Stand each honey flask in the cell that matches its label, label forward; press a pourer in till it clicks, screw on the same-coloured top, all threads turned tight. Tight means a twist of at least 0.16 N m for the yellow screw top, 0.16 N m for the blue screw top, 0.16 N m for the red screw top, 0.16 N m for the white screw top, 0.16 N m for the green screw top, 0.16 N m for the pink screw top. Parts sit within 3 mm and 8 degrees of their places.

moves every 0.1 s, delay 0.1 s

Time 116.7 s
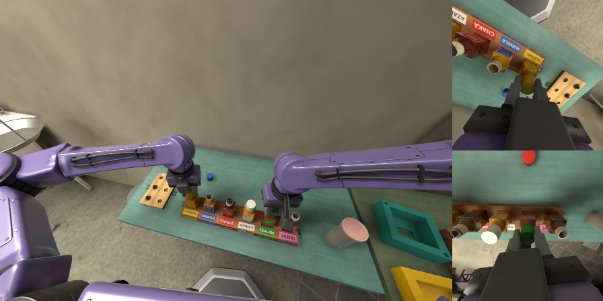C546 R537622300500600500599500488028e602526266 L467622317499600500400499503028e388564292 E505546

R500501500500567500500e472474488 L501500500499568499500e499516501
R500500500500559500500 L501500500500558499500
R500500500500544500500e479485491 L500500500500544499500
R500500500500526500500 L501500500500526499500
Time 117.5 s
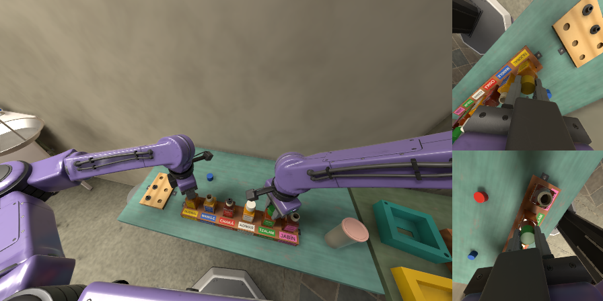C546 R537622300501600500536500407028e588514260 L467623317499600500456499590028e387571292 E505546

R500500500500501501500 L501500499500512499500
L501500499499521499500
L501500499499518499500
hold
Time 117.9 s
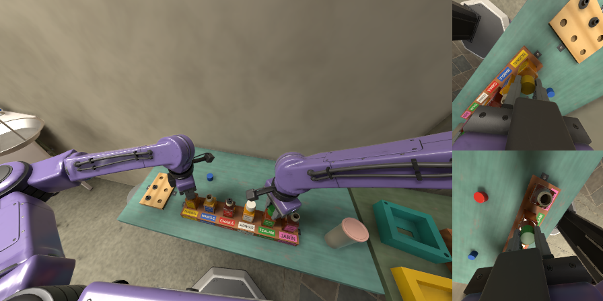C546 R537622300500600500536500407028e588514260 L467623317500600500472500596029e387572292 E505546

L501500499500504500500
hold
hold
R500500500500501500522 L501500499500501500511
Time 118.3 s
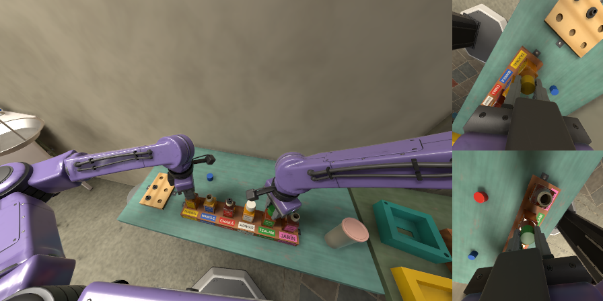C546 R537622300500600500536500407028e588514260 L467623317500600500476500597029e387572292 E505546

hold
L500500500
hold
R500494500 L499493500
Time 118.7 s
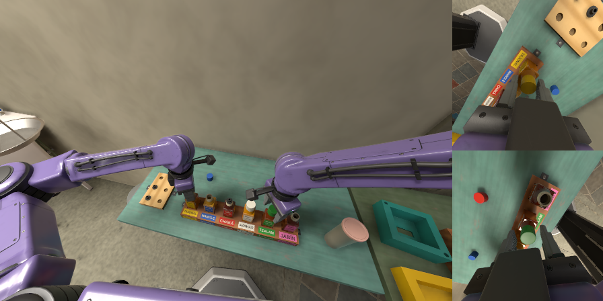C546 R537622300500600500535500406050e587514260 L467623317500600500476500597040e387572292 E505546

R500483500 L500482500
R500476502500497500500e512499488 L498475500500499500500e500490499
R501476504500492500500 L494476501500498500500e497492496
R503484512500479500500 L481486503499492500500
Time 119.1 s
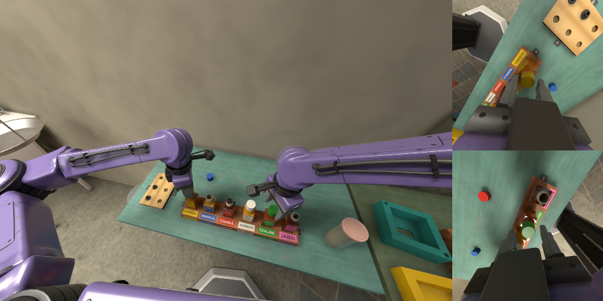C546 R537615301500600500539500408050e591514257 L466615317500600500475500597040e387569292 E505546

R505494523500460500500 L462498506499482500500
R506502530500446500500e524529528 L444508509500471500500
R506507531500440500500e524534531 L432515511500462500500
R507509528500438500500e521535528 L428521511500458500500
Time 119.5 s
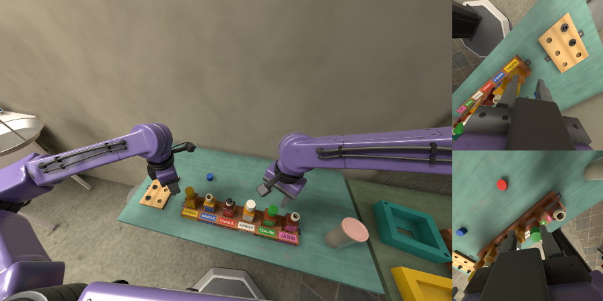C546 R539615310500600500585500447050e599523265 L448617320501600500445500584040e376570278 E505546

R507510526500437500500e516533524 L428527511500457501500
R506510525500437500500e514533521 L434535510500463501500
R505511525501437500500e511532519 L443545509500473501500
R506513524501438500500e509531518 L458547506500484501500
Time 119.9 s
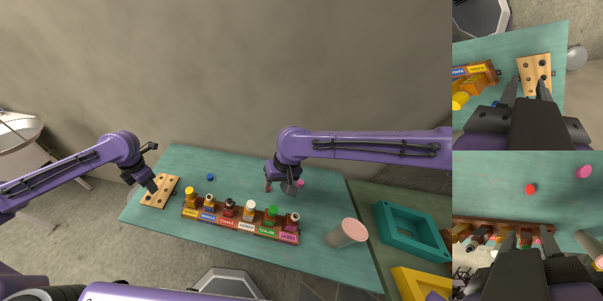C546 R541618319500600499599500516050e604532272 L426627323501600500415501552040e369573263 E505546

R506515523501437500500e507531517 L476541503
R506518522500437500500e505532517 L490528502
R506522522500437500500e503533516 L498514501
R505528523501444500500e501532516 L500505500500500500500
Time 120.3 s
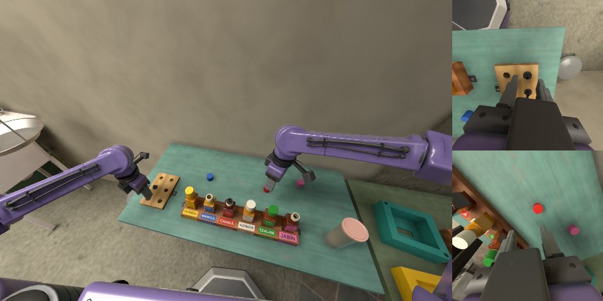C546 R543625329500600499546501589050e607547280 L417641325500600500410500543040e368575258 E505546

R505535523501455500500e498532516
R504538519501470500500
R502535511501485500500
R500524505501495500500
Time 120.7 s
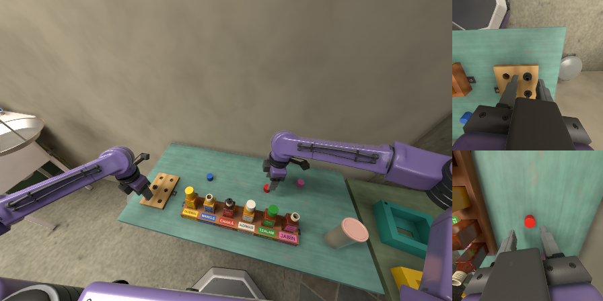C546 R545638336500600499503501600050e606558285 L417641324500600500410500543040e368575257 E505546

R500512501 L500499500
R500503500
hold
hold
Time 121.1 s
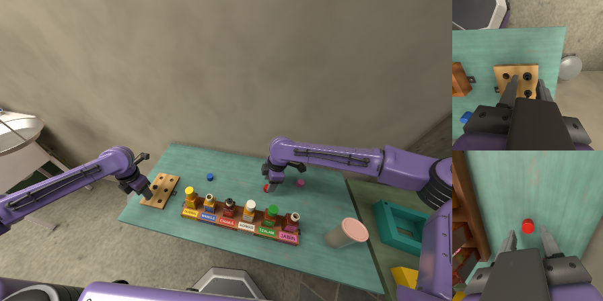C546 R545641336500600500503500600050e606559286 L417641325500600500410500543040e368575258 E505546

hold
R500510500 L500506500500500500491
R501520501 L500512500
R501526501e498515505 L500516500
R501524500 L500515500
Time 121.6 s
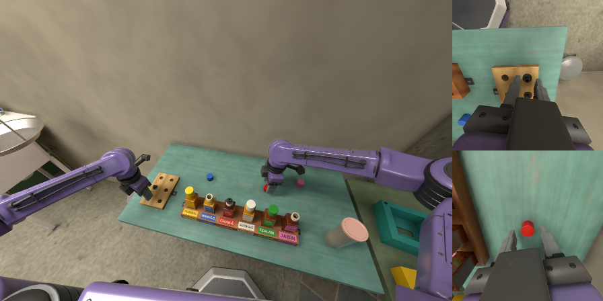C546 R545646337500600500503500600050e605560286 L417644325500600500410500543031e368576258 E505546

R500515500 L500510499
hold
hold
R500500499
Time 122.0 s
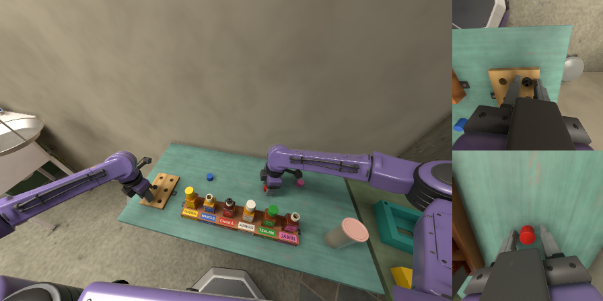C546 R545651337500600500503500600050e605564287 L417647324500600500410500543031e368576258 E505546

hold
L501499500500500500477
R500500500
hold
L500500500
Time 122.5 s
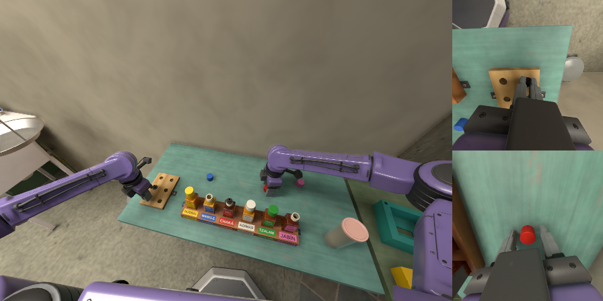C546 R545651337500600500503500600050e605564287 L417647324500600500410500543010e368576258 E505546

L500498500500500500496
L500489500500500500496
L502479500
L510471498
L521468496
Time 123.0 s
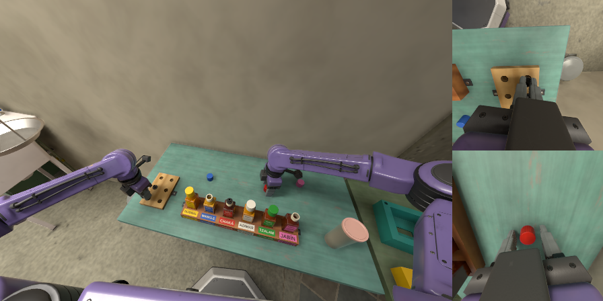C546 R545651337500600500503500600050e605564287 L418642324500600500410500543010e368575258 E505546

L537462493
L551457491
L559454489
L562454488e519485544
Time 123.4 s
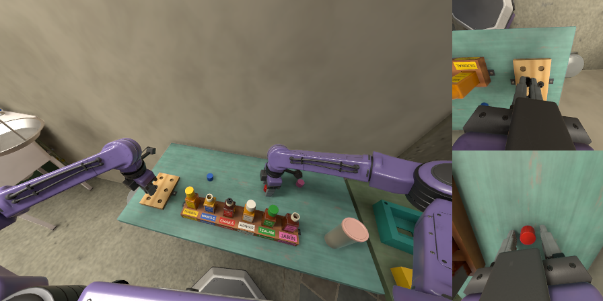C546 R545651337500600500503500600050e605564287 L430629322500600500410500543010e369574264 E505546

L564458487e527482549
L568464487e532480551
L572475487e542477553
L574485487e548479551
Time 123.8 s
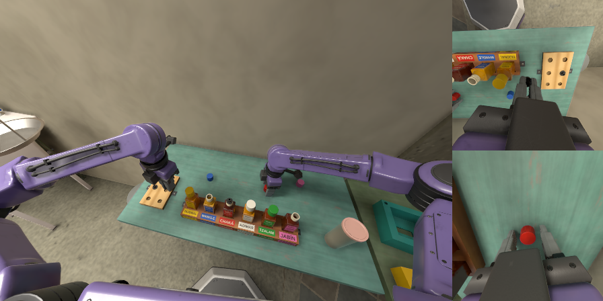C546 R545651337500600500503500600050e605564287 L454613318499600500410499543010e379567282 E505546

L570496488e550485545
L560505489e547492536
L540514493e531501523
L520518496e515508512
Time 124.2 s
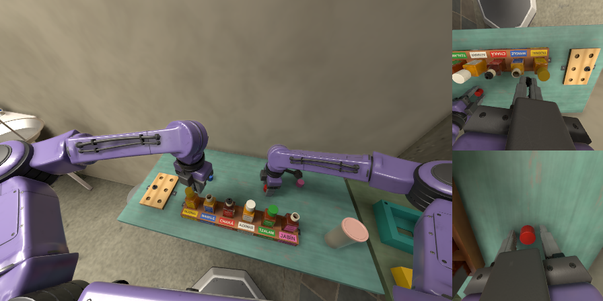C546 R545651337500600500503500600050e605564287 L481610313499600500410499543010e400560301 E505546

L506514499
hold
hold
hold
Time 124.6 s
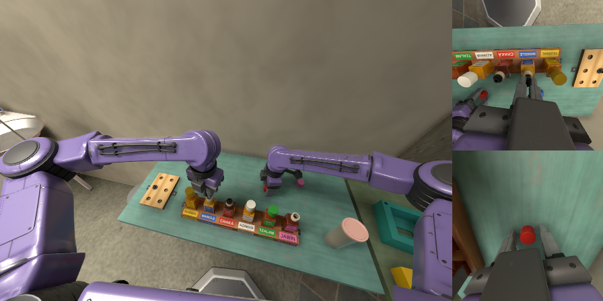C546 R545651337500600500503500600050e605564287 L485615312500600500410500543010e401563302 E505546

L500503500
L499506501
L499509501
L500511501
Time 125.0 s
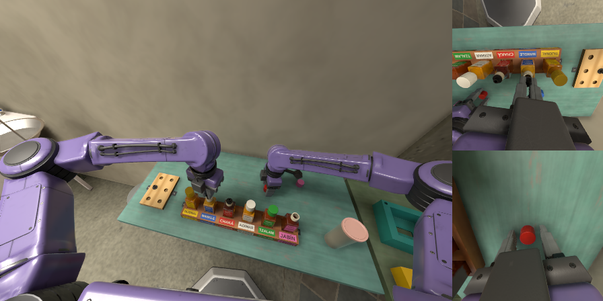C546 R545651337500600500503500600050e605564287 L484616312500600500410500543010e401563302 E505546

L500512500
L500513500
L500516500
L500520500
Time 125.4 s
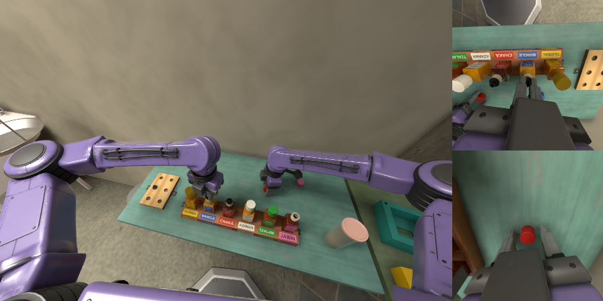C546 R545651337500600500503500600050e605564287 L484620313500600500410500543010e401565303 E505546

L500521500
L500518500
L500508500
L500500499e499502500
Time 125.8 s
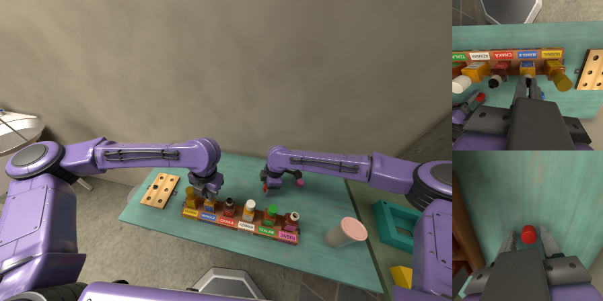C545 R545651337500600500503500600050e605565288 L485621313500600501410500543010e401566304 E505546

L500498499
hold
hold
L500498500
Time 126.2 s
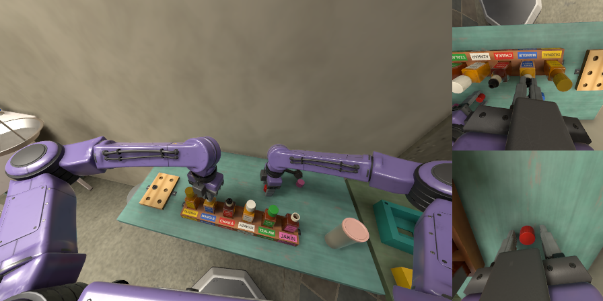C546 R545651337500600500503500600050e605564287 L485620312500600500410500543010e401566303 E505546

hold
R500501500500500500472 L500499500500500500520
hold
hold
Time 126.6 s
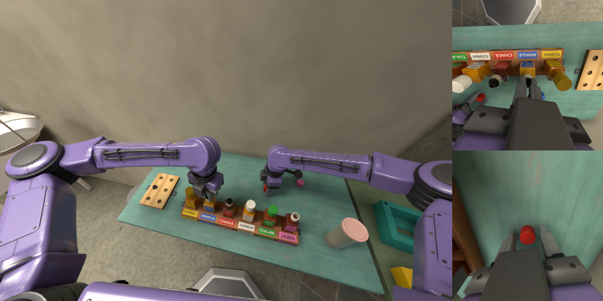C546 R545651337500600500503500600030e605564287 L485620312500600500410500543029e401565303 E505546

hold
R500498500500499500500 L499499500
R499487500500492500500 L499491500
R497475499500483500490 L498482501
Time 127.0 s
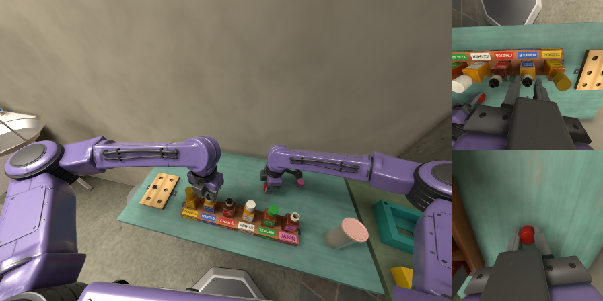C546 R545651337500600500502500600028e605564287 L484620312500600500410500543030e401565303 E505546

R491467495500465500500e502493497 L491480504
R485466492500448500500e502498498 L479485508
R480470491500438500500e499501501 L461493515
R478475490499435500500e495501504 L445498521
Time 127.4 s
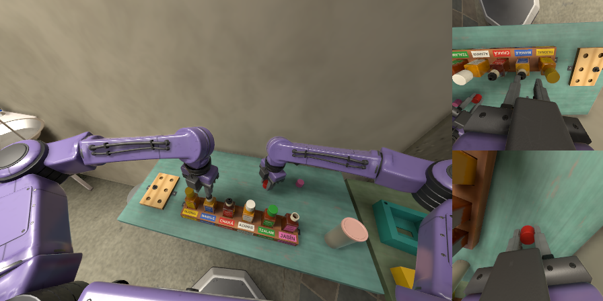C546 R541639335500600501453499588028e606562286 L479613314500600500410500543030e398562300 E505546

R477479489499435500500e496503504 L435503525
R478481487500435500500e496504504 L432509526
R479483486500435500500e495506505 L434518525
R479484486500435500500e494508506 L436527525
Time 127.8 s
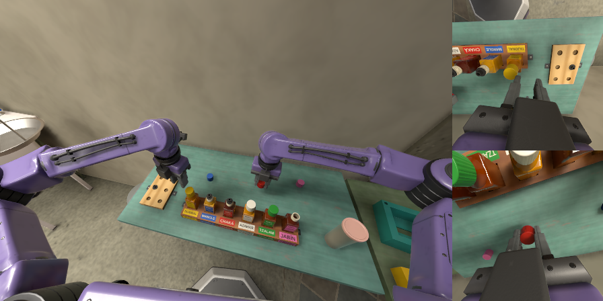C546 R532630330500600500401500512028e604563288 L453616325501600500410501543030e380569283 E505546

R479484486500435500500e492508507 L438534524
R479484486500435500500e492507507 L439538524
R479484485500435500500e489506508 L444540522
R478485484500435500500e490509508 L450540519
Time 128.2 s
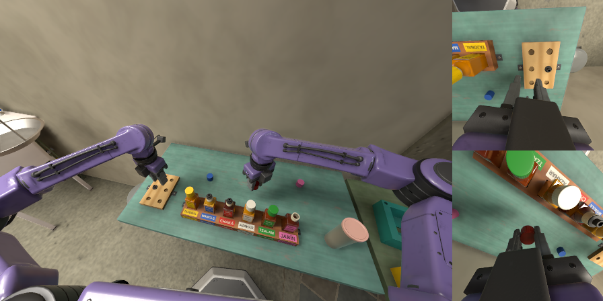C546 R524624324500600500425500433028e601566290 L430630334501600500410501543030e373574272 E505546

R477484483500435500500e487509509 L465536513
R475482482500436500500e485509510 L480529508
R471479479499439500500e479505512 L493517503
R467478476499447500500 L498507501
